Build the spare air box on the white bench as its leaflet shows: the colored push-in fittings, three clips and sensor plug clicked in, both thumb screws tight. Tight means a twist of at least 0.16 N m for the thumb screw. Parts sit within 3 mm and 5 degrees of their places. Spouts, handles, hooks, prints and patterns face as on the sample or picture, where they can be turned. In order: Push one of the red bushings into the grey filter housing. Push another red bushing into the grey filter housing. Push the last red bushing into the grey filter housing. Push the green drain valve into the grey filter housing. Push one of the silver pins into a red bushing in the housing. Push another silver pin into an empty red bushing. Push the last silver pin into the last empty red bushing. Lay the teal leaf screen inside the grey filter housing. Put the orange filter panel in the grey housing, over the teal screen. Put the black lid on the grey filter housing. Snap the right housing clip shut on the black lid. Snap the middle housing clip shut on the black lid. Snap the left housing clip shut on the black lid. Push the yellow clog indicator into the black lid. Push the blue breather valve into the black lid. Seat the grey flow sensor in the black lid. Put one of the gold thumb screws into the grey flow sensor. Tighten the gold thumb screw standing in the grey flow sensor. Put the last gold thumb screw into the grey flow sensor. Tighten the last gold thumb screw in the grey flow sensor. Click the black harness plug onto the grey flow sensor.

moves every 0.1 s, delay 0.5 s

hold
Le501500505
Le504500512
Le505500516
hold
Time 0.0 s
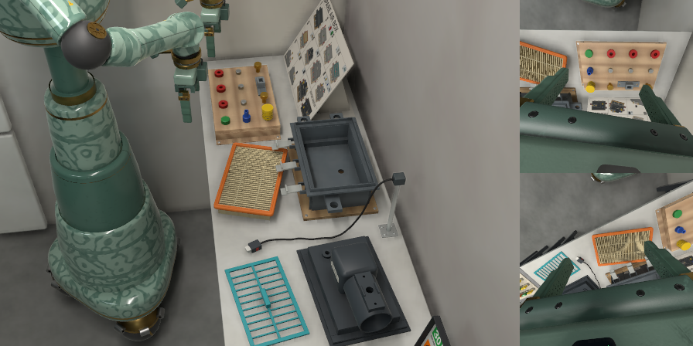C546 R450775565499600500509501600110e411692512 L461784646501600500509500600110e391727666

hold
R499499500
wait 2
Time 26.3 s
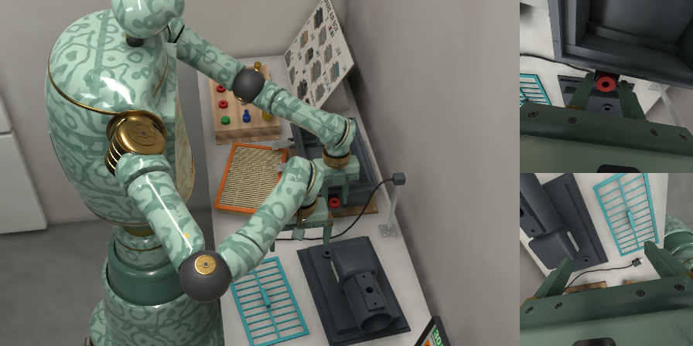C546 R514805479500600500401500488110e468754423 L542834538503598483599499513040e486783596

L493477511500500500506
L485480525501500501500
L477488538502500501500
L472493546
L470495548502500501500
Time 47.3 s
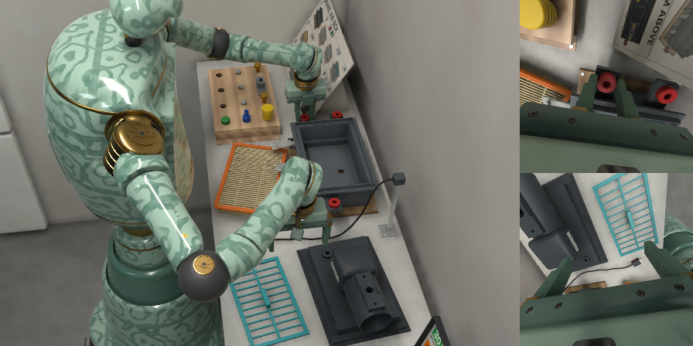C546 R513805479500600500401500488110e468754423 L526835622501600500599499513029e462792654

L499495500
L499494500
hold
hold
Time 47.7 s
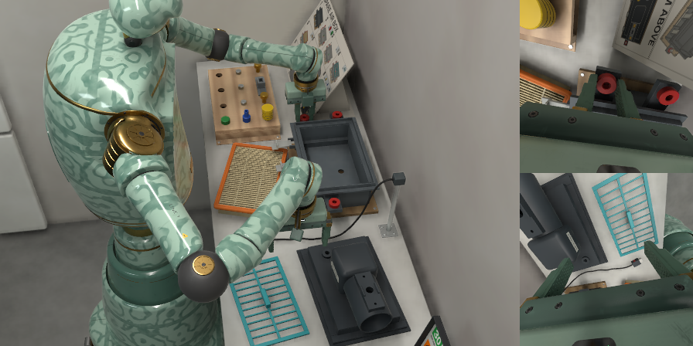C546 R513805479500600500401500488110e468755423 L526836622501600500599499513029e462792655

hold
L499494500500500501512
hold
hold
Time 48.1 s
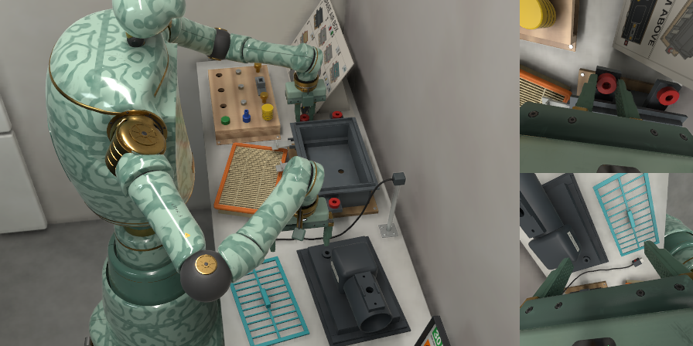C546 R514805479500600500401500488110e468754423 L526836622501600500599499513029e461792655

hold
hold
hold
hold
L499492500
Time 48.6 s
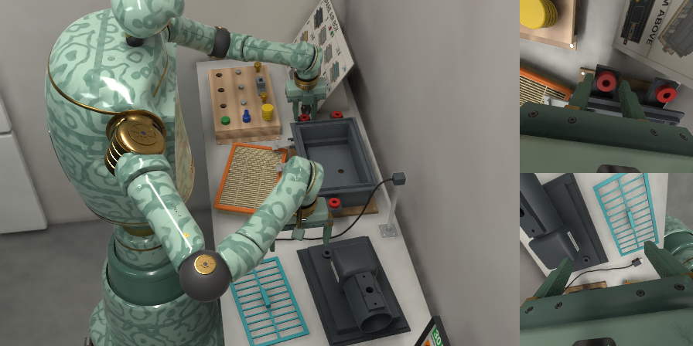C546 R514805479500600500401500488110e468754423 L525834622501600500599499513041e462791655

L497485501499500499503
L484483503497500499500
L468486504495500499500
L457488506493500499500e464495528
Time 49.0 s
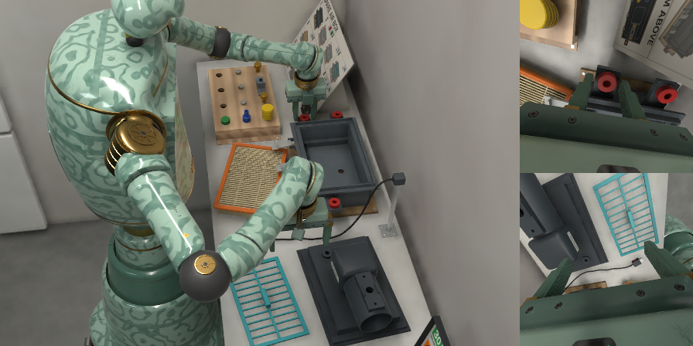C546 R514805479500600500401500488110e468754423 L525834622500600500599500513041e462791655

L452491507492500500500e457494528
L450495507492500500500e452491528
L450498507492500500500e449488526
L450502507491500500500e446485523
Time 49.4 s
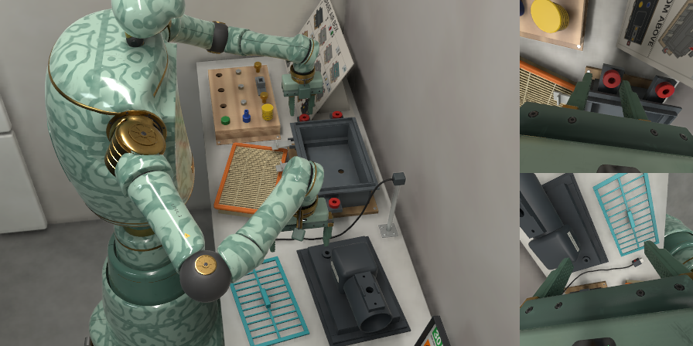C546 R514805479500600500401500488110e468754423 L517828623502600495599499513044e458788662

L451506507491500500500e444481520
L451510507492500499500e443477517
L453512507493500499500e447471514
L457513505493501499500e449479505
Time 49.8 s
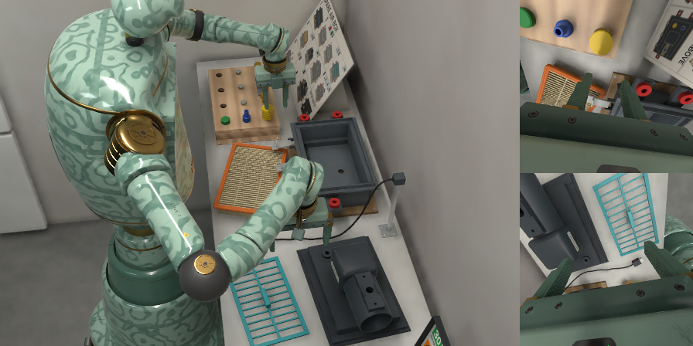C546 R514805479500600500401500488110e468754423 L499826626503599486599499513044e438784673

L459514505493501500500e448494493
L467515505495500500500
L481516504
L493513501
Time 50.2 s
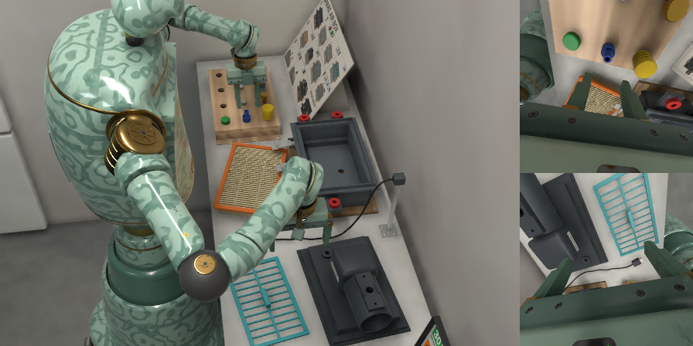C546 R514805479500600500401500488110e468754423 L477830629505596473599499513044e415775681

L498507500500500501500
hold
hold
L500503500
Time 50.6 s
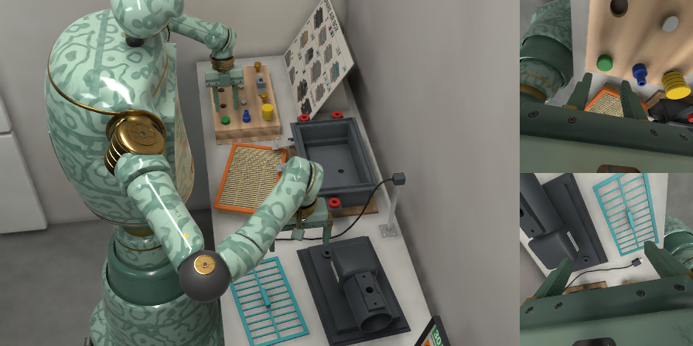C546 R513805479500600500401500488110e468754423 L467835630506594467599498513044e398775677

L500507500
L500512500
L500514499499500501500
L500512499
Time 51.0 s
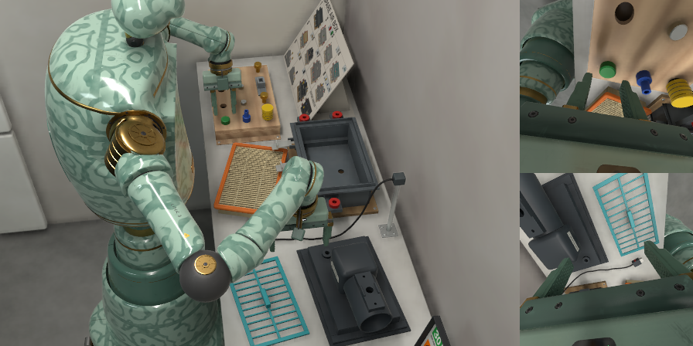C546 R514805479500600500401500488110e468754423 L466837630505594467599499513044e397776677

L500509500
L499505500
hold
hold
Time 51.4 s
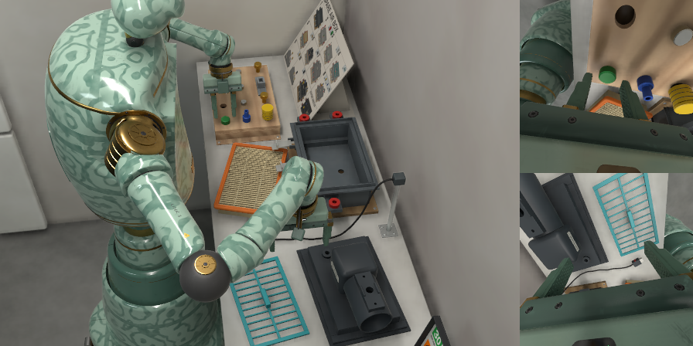C546 R514805479500600500401500488110e468754423 L466842630504594466599500513044e398778676

L500499500500501500460
L500500500500501500460
L500500500500500500460
L500500500500500500490
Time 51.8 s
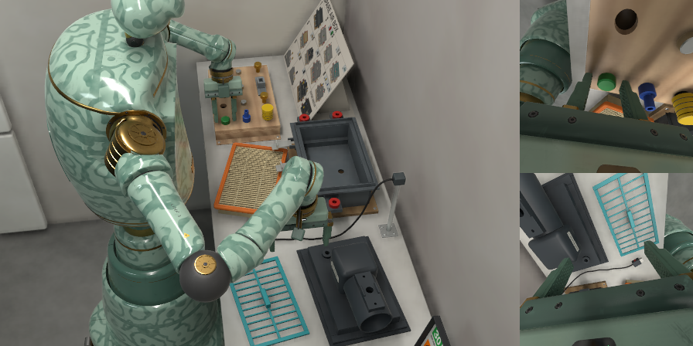C546 R514805479500600500401500488110e468754423 L466844630504594466599500513044e397780675

L500500500500500500490
L500500500500500500490
hold
hold
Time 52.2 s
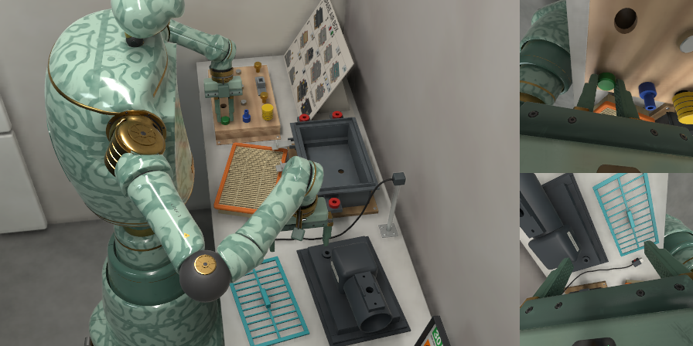C546 R514805479500600500401500488110e468754423 L466844630504594466599501512026e398779675

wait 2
L500496500
L500490500e499496502
L501481500e501491505
L503475498500499500500
L512472493500497500500
L523473487500495500500
L533474481500493500500e542498511
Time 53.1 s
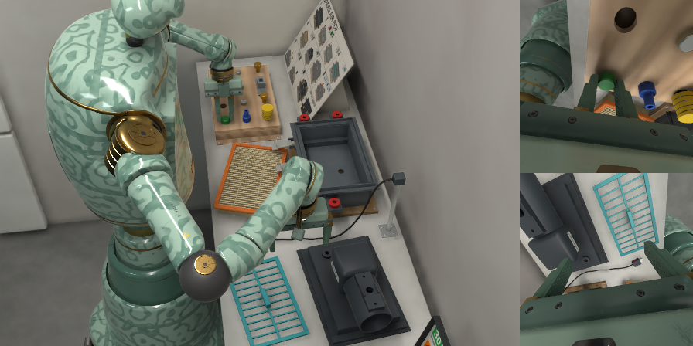C546 R514805479500600500401500488110e468754423 L467841630504594466599500512026e398779675

L539475478500492500500e547509504
L542476476499491499500e549518495
L543476475499490499500e550522489
L543478475499490499500e551522484
